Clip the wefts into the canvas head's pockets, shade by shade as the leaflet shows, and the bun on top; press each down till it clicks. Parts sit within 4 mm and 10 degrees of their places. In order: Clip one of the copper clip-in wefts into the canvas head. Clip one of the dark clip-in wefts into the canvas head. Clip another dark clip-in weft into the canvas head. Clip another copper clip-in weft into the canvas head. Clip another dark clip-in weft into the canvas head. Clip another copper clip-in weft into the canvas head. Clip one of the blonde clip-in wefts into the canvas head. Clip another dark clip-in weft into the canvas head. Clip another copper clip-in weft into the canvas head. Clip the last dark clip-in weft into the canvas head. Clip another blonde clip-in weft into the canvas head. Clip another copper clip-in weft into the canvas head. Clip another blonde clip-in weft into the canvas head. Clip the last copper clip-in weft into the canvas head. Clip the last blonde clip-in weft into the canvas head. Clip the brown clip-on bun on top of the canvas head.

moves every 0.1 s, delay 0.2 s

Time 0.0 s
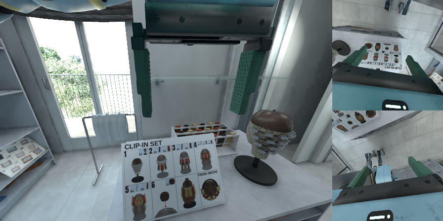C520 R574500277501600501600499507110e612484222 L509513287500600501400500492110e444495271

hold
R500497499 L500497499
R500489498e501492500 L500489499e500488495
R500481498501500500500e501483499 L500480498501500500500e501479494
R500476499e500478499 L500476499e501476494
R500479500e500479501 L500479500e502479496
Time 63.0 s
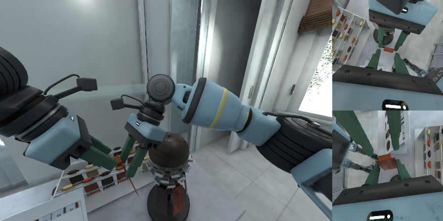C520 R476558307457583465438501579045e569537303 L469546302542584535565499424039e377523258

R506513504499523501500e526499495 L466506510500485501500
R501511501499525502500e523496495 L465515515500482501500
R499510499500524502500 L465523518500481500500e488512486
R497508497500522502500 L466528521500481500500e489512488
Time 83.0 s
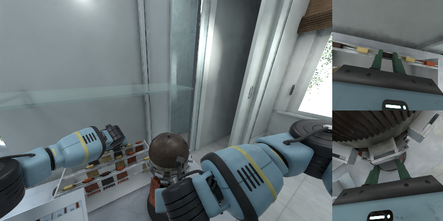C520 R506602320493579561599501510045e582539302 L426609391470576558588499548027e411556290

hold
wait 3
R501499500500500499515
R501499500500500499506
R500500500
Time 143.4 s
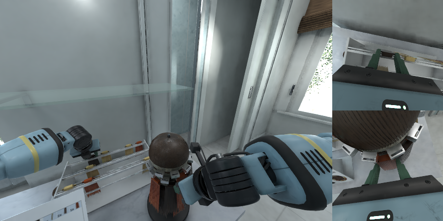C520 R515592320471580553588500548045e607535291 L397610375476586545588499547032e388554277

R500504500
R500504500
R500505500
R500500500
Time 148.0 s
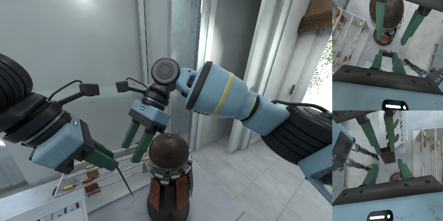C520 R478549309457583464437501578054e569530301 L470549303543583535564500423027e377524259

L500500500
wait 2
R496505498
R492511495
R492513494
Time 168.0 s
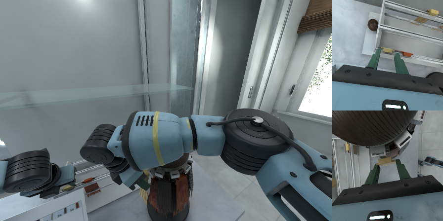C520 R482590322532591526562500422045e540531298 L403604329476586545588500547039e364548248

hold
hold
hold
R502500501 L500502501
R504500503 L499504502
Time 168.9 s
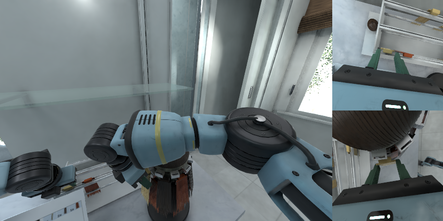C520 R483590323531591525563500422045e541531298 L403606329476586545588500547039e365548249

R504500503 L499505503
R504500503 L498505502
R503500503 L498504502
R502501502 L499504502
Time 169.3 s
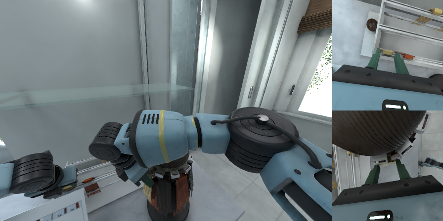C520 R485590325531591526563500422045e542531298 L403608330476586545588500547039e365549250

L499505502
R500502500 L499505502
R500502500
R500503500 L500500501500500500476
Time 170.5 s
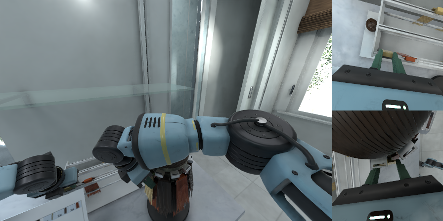C520 R486593326532591526563500422045e543533299 L402610332476586545588500547027e365550250

hold
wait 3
R500499501500500500514
R500499501500500500506
R499500499
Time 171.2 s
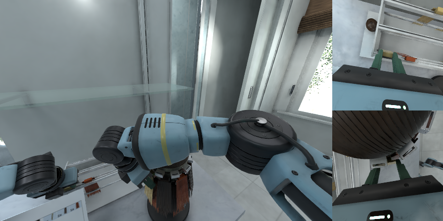C520 R486593325531591526563500422045e543533299 L402610332476586545588500547027e365550250

R495499495500499500500
R490497491500498500500
R486494487500494500500
R484490486499490500500
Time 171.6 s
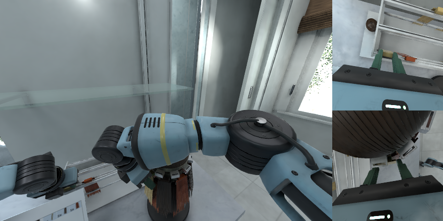C520 R485592325531591526563501422051e543532299 L402610332476586545588500547027e365550250

R486487486499484500500
R490484489500479500504
R495483493502474499500
R498483496503472499500e515484499
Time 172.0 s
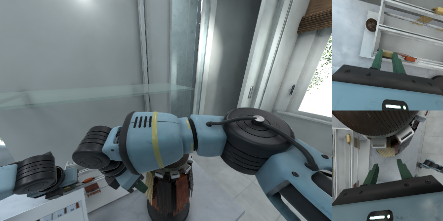C520 R479588319527592530574500433051e540530298 L402610332476586545588500547027e365550250

R500484498504471498500
R501485500506471498500
R502486501507471499500
R503487502507471500500
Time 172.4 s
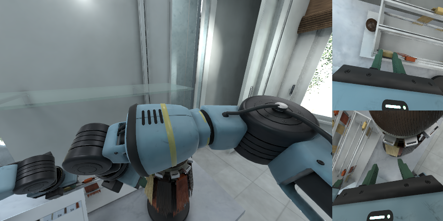C520 R477581317514589542595501468055e546524297 L402610332476586545588500547027e365550250

R504488502507471500500e531493501
R503489501507472501500e533496501
R502489501507472502500e535500501
R501490501507472503500e536504501 L500499500
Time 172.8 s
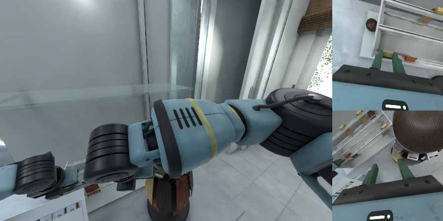C520 R478575317493584554599501512055e558521298 L402610332476586545588500547027e365550250

R501490500506471503500e537506500 L500493500
R500491499505471504500 L501484501
R499490497504472504500 L501472503502502501500
R498490497503474503500 L503462504505504502500
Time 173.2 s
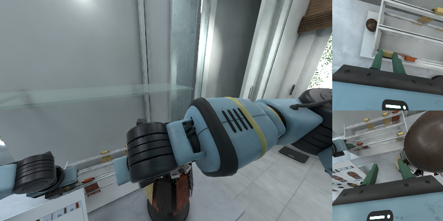C520 R479570317466577554585501553055e573522298 L402609332476586545588500547027e365549250

R497489497501477501500 L508452504507507504500
R497489497500480499500 L515447502508510504500
R498489497499483498500 L523450498507512503500e500483495
R499488498498485498500e503500499 L530456493505514502500
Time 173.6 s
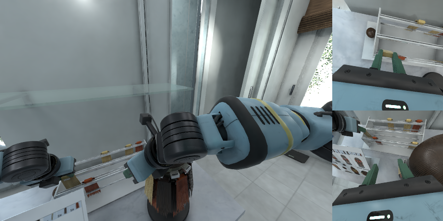C520 R478566316445573539558501581055e585527298 L404594333477582552591500542027e365545248

R500487498498485496500 L539459487502517500500
R500484498499485495500 L545462482498519499500
R500485497498483494500 L547467477494522499500
R501480498498481493500 L548466474493525500500
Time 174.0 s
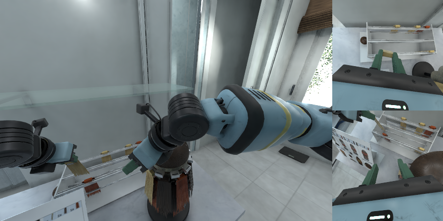C520 R478560315440576524537500593055e587528298 L417573330487577562598500521027e365538247

R502477498499479492500 L547467471493527500500
R502476498500477491500 L544468470494528500500
R502476497500474491500 L541469471495530500500
R502478496501472492500e473490500 L537471474497530501500e508485505
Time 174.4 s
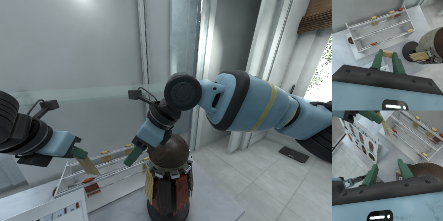C520 R479552314444583505510500600055e582527299 L437558319508582556599500486027e368531250

R501484495502472493500e473492500 L535478478498527501500
R500490494502473495500e475495500 L534485481498525500500
R499498493501477497500 L533495486497521500500
R497504493501480498500 L531502491498518501500
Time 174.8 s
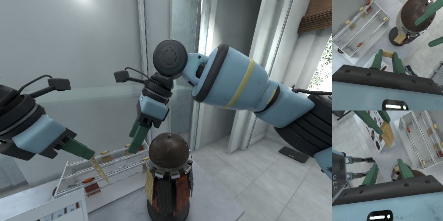C520 R479542312458589484465500594055e568523299 L456545306530585543582501442027e374524254

R495511492501484499500 L527509496498513501500
R494514493500489499500 L521512499499508501500
R495513495500494500500 L513511500499504501500
R497509497500497500500 L507507501500502500500
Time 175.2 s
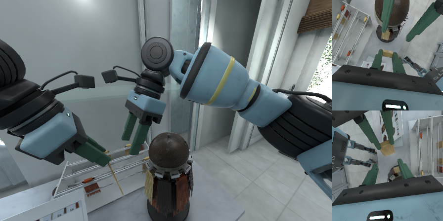C520 R478545309466591474440500580055e562526300 L468547303537587532565500424027e379523262

R499504498 L503504501
hold
hold
R500500500
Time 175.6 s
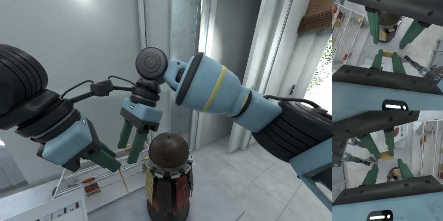C520 R477548308468591473437501577055e562527301 L471549303538587531563500422027e380524263

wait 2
R498507497
R497514495500501500500
R496517495
R495515496
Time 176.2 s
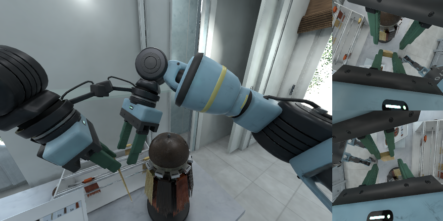C520 R477549307468591473437501578055e562528301 L471550303538587531563500423027e380524263

R495512496e500504501
R496509497e501501500
R498507498 Le500498499
R499505498
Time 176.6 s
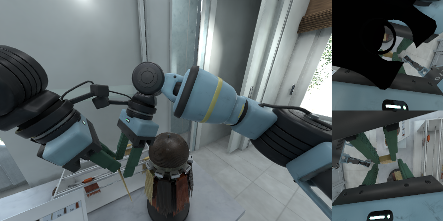C520 R475555305467591473438501578055e562531302 L471550303538587531563500423027e380524263

R499502499
hold
R500500501500500500479
R500500500
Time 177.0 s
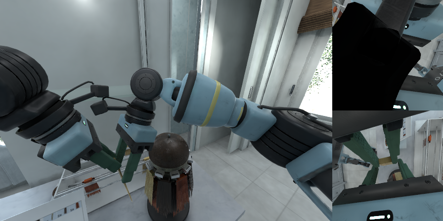C520 R474558304467591473437501578055e562532302 L471550303538587531563500423027e380524263

R500500500
hold
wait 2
L500499500500500500515
L500499500500500500512
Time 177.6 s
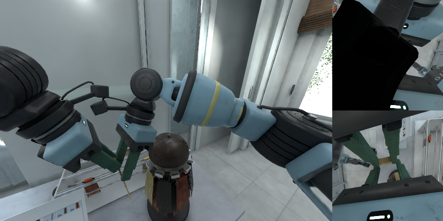C520 R474558304467591473437501578045e562532302 L471550303538587531563500423027e380524263

L500500500
hold
Re500505501
Re498509502
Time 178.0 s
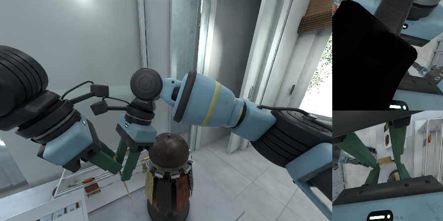C520 R474558304467591473438501578045e562532302 L471550303538587531563500423039e380524263

Re496513503
R500501500e497514503 L499499500
R504503503e501511502 L497494498
R508508507500502500500e508510502 L494491497500499500500
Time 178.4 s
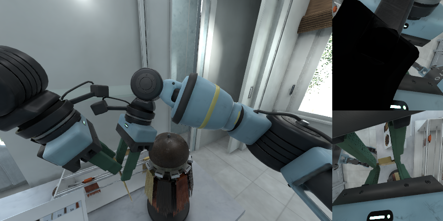C520 R474558305467591473438501578045e561535303 L471550303538587531563500423039e380524263

R512511511500507501500e515507502 L491488498500497500500
R513516513499512500500 L486489499499494501500
R510515512499517501500 L481491502499490501500
R506515509499522502500 L475498505499487501500
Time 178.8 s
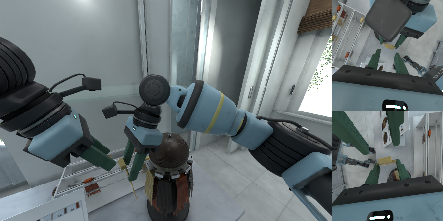C520 R478562308465590475443500582045e565540304 L468546302537587532566500425039e379523261

R502513505499525503500 L471509510499483501500e489502486
R499511503499526504500 L467521516499479501500
R496509500499525505500 L466532522499476501500
R495508499499523506500e513500498 L466541525500475501500
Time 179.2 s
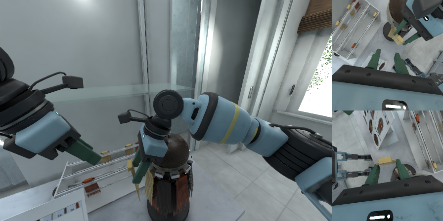C520 R480568311456589488474501597045e574543304 L456547305528588538581500441039e375523256

R495506498500521505500e510498498 L468546526500476501500
R496505497500519505500e509497498 L469545526499476501500
R496505497500518505500 L470540525499476501500
R497505498501517505500 L470536524498475500500
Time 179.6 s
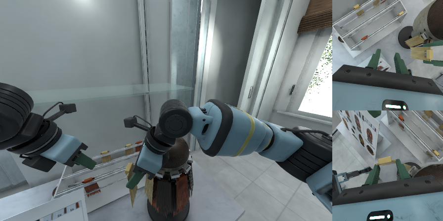C520 R478571311447585504508500600045e580544303 L442565316512589544597500474039e371530253

R498504499501516504500 L471530522497474500500
R499505499501515504500 L472529521495473500500e507504512
R500505499501515503500 L475531520495474500500
R501506500501516502500 L478533519496477499500
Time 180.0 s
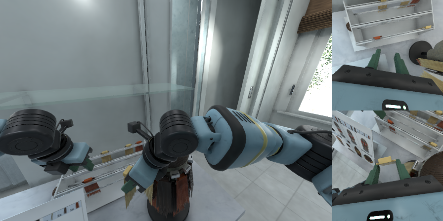C520 R476573310444581519532501595045e582543302 L429580326496591541599499512039e371536256

R501507501501518502500 L482534517497482499500
R502507502501520501500 L486532514498487500500
R504507503500523500500 L491527511499493500500
R504508504499526498500e480490502 L494522508500497500500
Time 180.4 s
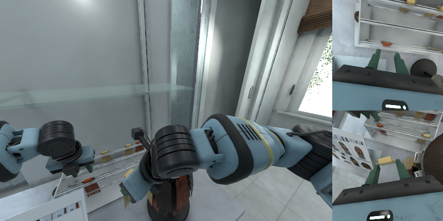C520 R477576311450578536559501581045e580542302 L419596335485594532590500544039e374541263

R503507504497528497500e472487501 L496515505
R502506504496529497500 L498509503500499500500
R501504504495528497500
R501504504494528497500e469489498 Le500501501
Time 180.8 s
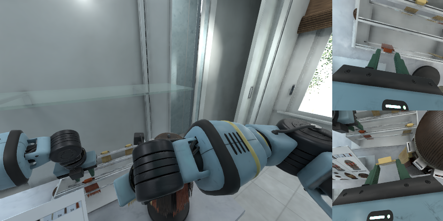C520 R478579312467581549583501555045e572539303 L417603338484594531588500547039e375544264

R499502503493528497500e469486496 L500500500
R497501502493528498500
R496499502493527500500
R496502502493527500500
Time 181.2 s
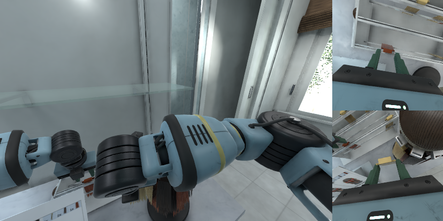C520 R478581314494587549599501511045e556534302 L417603338484594531588500548039e375543265

R496500503494528500500e476490493
R495499503495528501500e479487492
R495498503496528502500e481492493
R497500504497528502500e480490492
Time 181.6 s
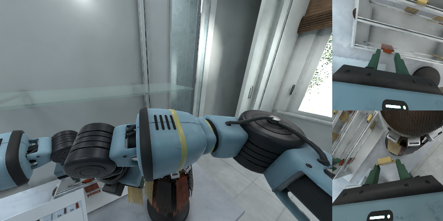C520 R476581315511591540597500474045e548533300 L417604338483594531588500548039e375543264

R498500507498527501500e483491492
R500500509499525501500e486498495
R502501510501521500500
R505501511502518499500
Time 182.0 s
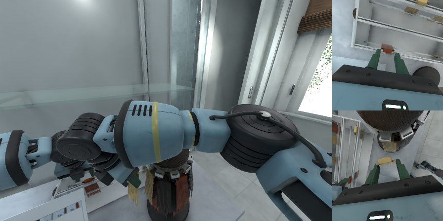C520 R475580317523593528578500437045e539529297 L417604338483594531588500548039e375544265

R509501512502514498500
R511501512501511498500
R509501509501506498500e501497499
R506500506501503499500e501493498
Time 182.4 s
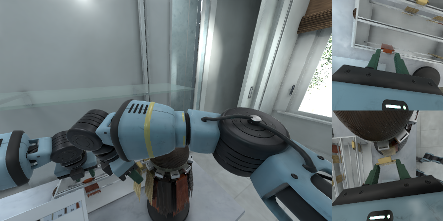C520 R478581322531592523559500419045e536530296 L417604338483594531588500548039e375544265

hold
R501499501
hold
hold
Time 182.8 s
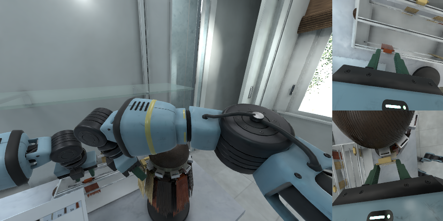C520 R480581324533592522555500417045e536528296 L417603338483594531588500548039e375543264

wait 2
R501501500 L500502501
R502501501501500500500 L499504502
R503500502 L499506502
R504499503 L499506501
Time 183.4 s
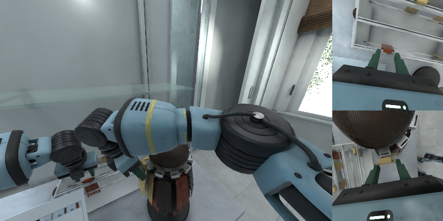C520 R480581324533592522556500417045e537529296 L417604338484594531588500548039e375544265

R505500503 L499505501
R504500503 L499505502
R503501502 L500505502
L500505502
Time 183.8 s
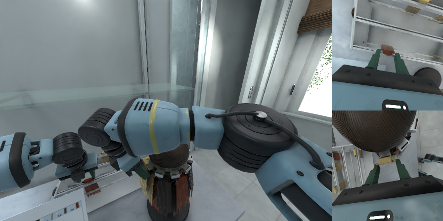C520 R482581325533591523556501417045e538528296 L417606339483594531588500548039e375545265

R501501501 L499505501
R500501500 L499505501
R500502500 L499505502
R500503500 L499504502
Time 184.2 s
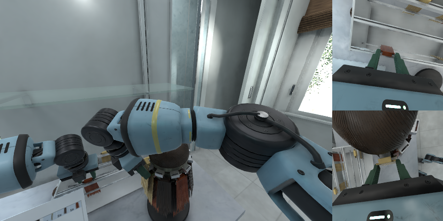C520 R483581326533591523556501417045e539529297 L416608339483594531588500548039e376546265

hold
R500502500 L500501500500500500476
R500503500
R500505500
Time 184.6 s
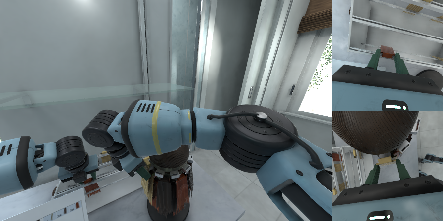C520 R483582326533591523556501417045e539529297 L416610340483594531588500548039e376546266

R500505500
R500505500
R500500500
hold
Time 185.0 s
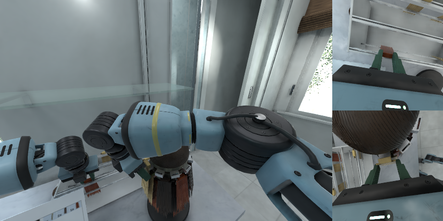C520 R483584326533591523556501417045e539530297 L416610340483594531588500548027e376547266

hold
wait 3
R500499500500500501514
R500499500500500501504
hold
